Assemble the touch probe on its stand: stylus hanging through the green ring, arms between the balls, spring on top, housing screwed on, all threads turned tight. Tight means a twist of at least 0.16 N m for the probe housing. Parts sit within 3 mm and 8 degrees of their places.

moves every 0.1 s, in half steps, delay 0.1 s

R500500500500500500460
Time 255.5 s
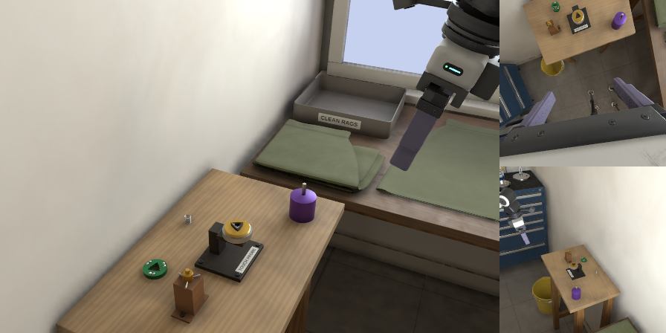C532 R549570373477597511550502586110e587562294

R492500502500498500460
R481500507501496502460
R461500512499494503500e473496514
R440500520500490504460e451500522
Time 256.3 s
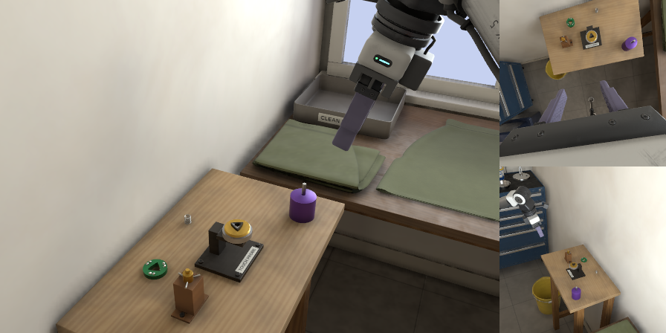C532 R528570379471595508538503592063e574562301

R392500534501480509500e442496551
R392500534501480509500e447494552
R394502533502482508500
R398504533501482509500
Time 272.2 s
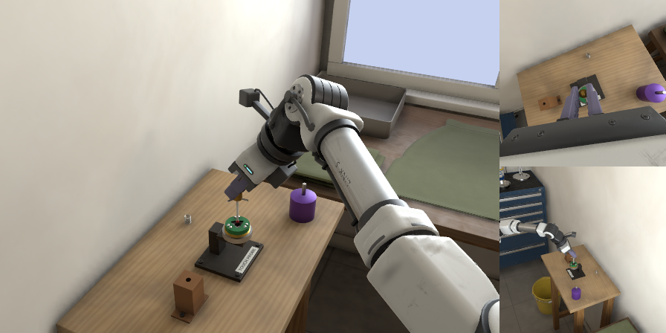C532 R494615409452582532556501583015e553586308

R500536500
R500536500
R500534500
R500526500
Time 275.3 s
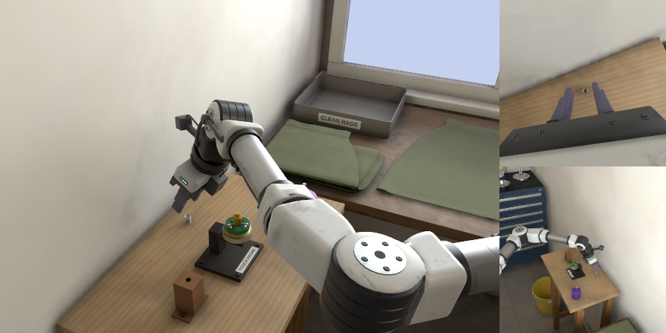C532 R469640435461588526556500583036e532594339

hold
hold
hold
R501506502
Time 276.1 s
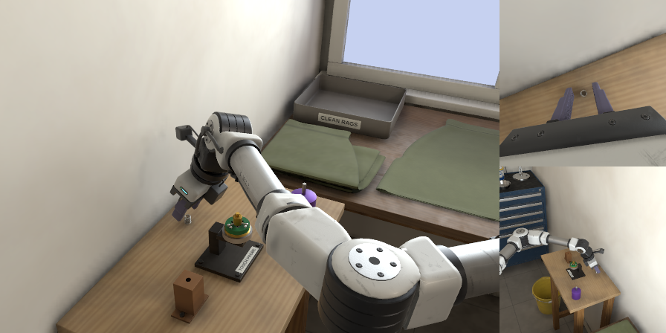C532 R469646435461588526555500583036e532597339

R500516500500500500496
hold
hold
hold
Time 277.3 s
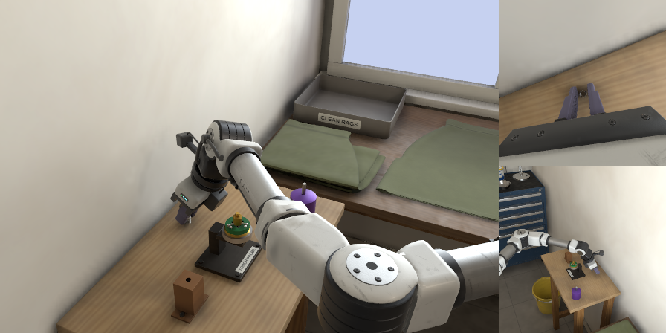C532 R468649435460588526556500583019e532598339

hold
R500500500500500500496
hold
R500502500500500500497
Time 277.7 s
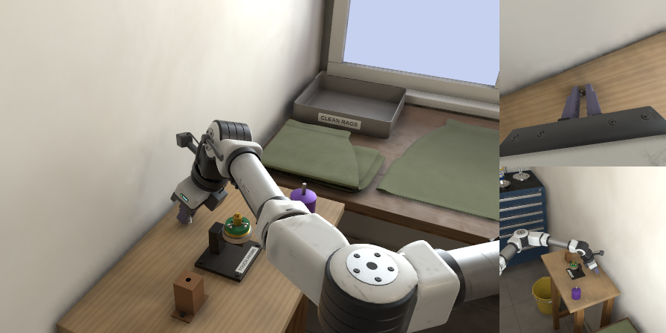C532 R468649435460588526556500583012e532598339

hold
R500500500500500500497
R502498499500500500497
R502490499500500500497
R502474496500498500497
R507456491500496500497
R511438487500492500497
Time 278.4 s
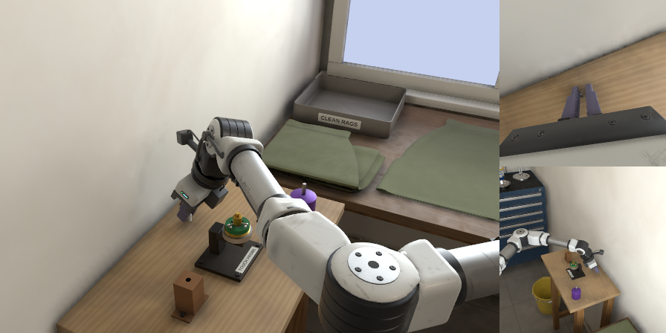C532 R469646435460588526555500583012e532597339

R517422481500490500497
R522416475500488500497
R527416470500486500497
R532426464499486498497
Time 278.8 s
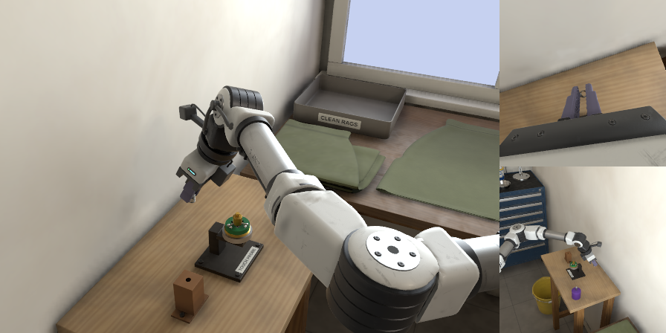C532 R472631431458588523549500587012e534588336

R542444457499486498497
R550466447500486500497e528482453
R556488438500486500497
R556504438500486500497
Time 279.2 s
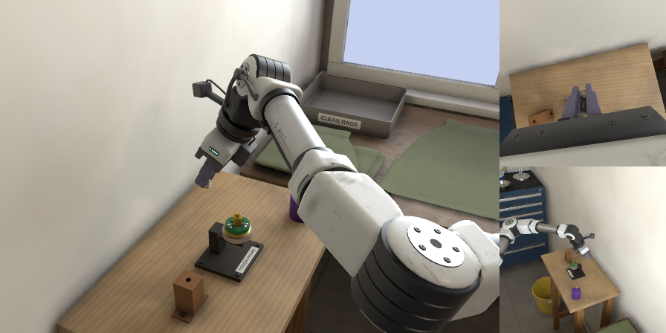C532 R481618422456588518539500592012e540581328

R552512446499488498497
R539514460499492498497
R522514475500496500497
R511510487500498500497
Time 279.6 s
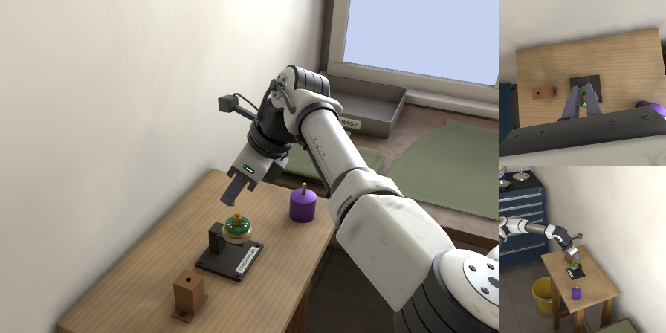C532 R492620410455588515531500595012e547581317

R504506495499498498497
R503502501499500498497
R501500502500500500500
hold
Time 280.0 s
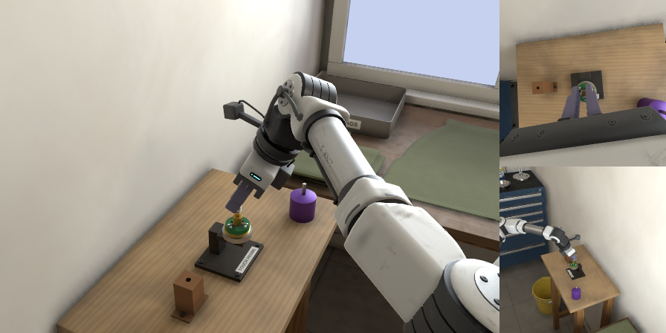C532 R494621409455588514530500595012e548581315

hold
hold
R498504501
R498508501
R500510500
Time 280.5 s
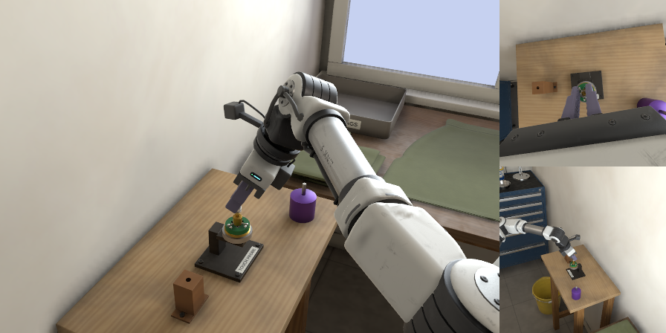C532 R493621409455588514530500595012e548582315

R500512500500500500497
R500512500500500500497
R500508500500500500497
R500506500500500500523
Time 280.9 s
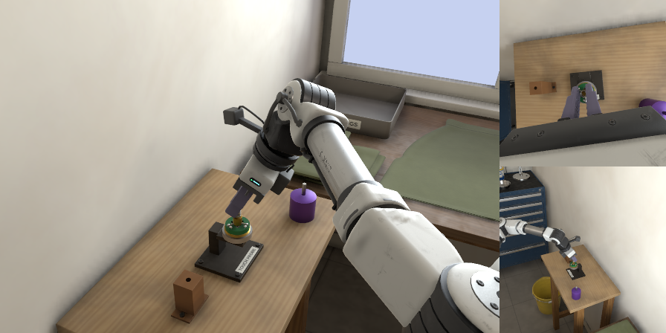C532 R493624409455588514530500595012e548583315

hold
hold
hold
hold
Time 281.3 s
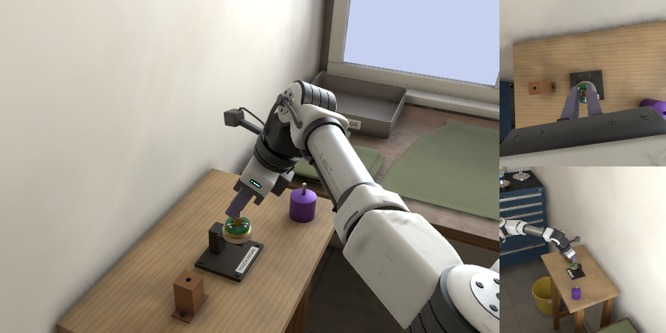C532 R493624409455588514530500595022e548583315

hold
hold
hold
R499490498
R500480500499498498500
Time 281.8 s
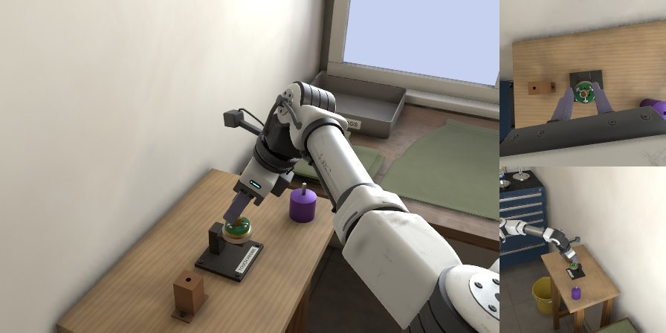C532 R493624409455588514530500595035e548583315

R509468507501490495500
R519460517501482490539
R535462531502470485500
R549472547504460479500
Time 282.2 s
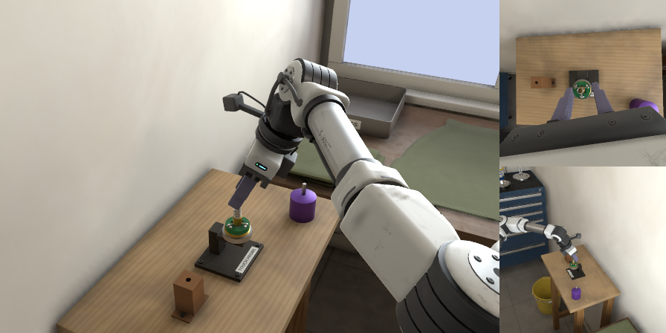C532 R496617411458590510521498598035e547579318

R565486562504456475500
R572500571504452475500
R574516573504452475500
R569532568504452475500e468502575
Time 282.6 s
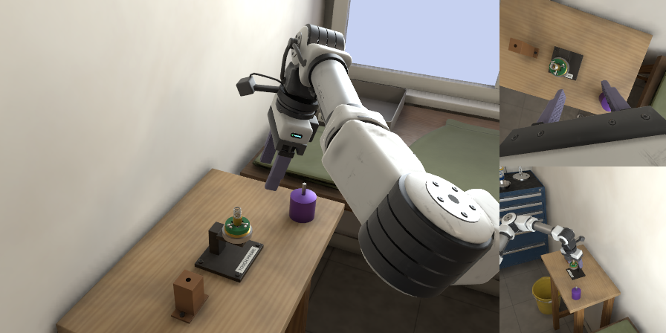C532 R510615425473596502486494599074e540571333

R563552558505452474500
R556566551505452474500
R543570542503458477500
R534564533503468482500
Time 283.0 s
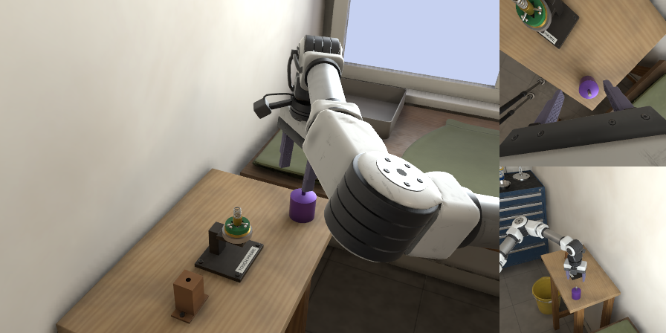C532 R523627437492600499452497588074e534574347

R521550520503480489500
R511532510501488495500
R505514504
hold
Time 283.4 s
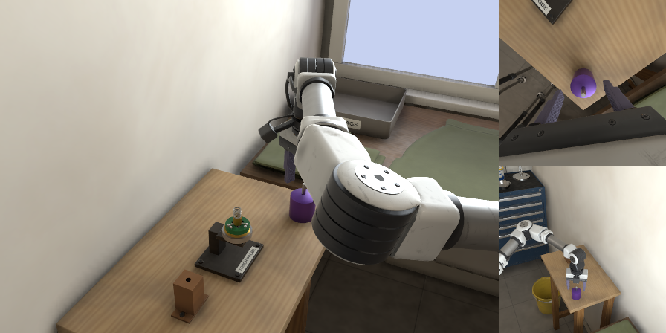C532 R527636441499600499440500580074e531579351

hold
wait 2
R500506500
R501514502500500500496
R501528502
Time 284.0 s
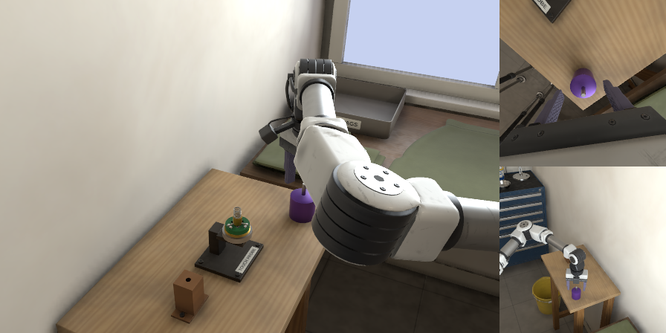C532 R527637441499600500440500580074e531579351

R501536502
R500540500500500500496
R500536500
R500526500
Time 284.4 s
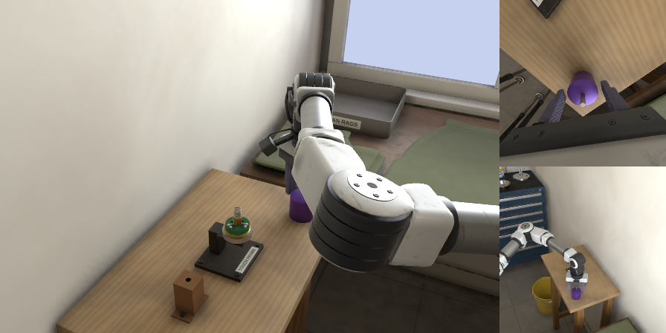C532 R527644442499600499440500580066e530583352

R500516500
hold
hold
hold
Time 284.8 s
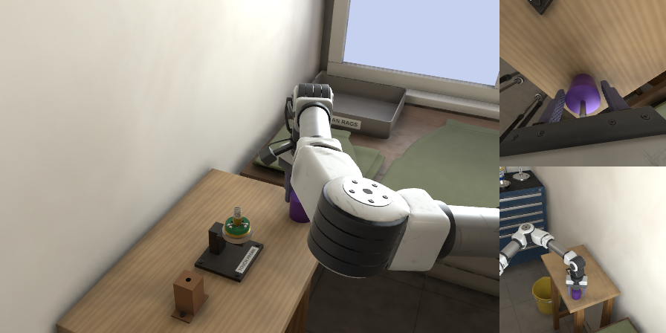C532 R527648442499600499440500580066e530584352

R500500500500500500492
hold
hold
R500500500500500500492
hold
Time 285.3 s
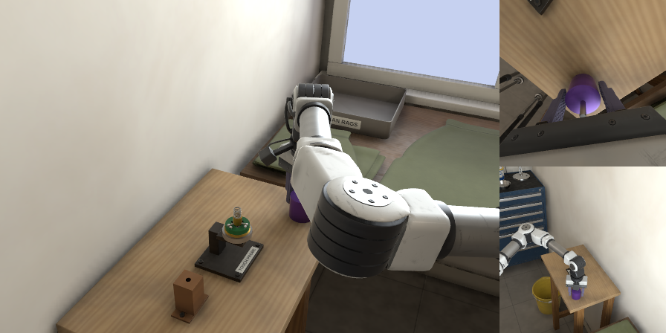C532 R527648442499600499440500580052e530584352

R500500500500500500492
hold
hold
R500496500
R499488498e501500497
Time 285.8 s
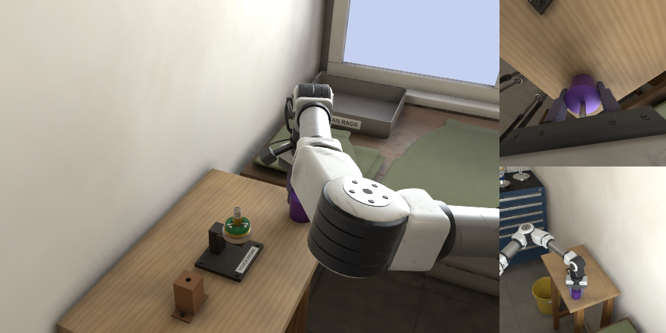C532 R527648442499600499440500580051e530584352

R495470496500494500500e502496492
R489452490502484499500e507480489
R482432481500474500500e512464481
R475416473500466500500
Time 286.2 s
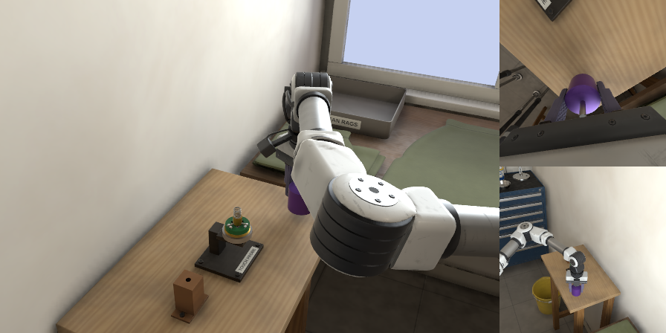C532 R525640440499600500434500575051e531582350

R467410468500458500500
R461414462500454500500
R455428455500454500500
R447448446500452500500
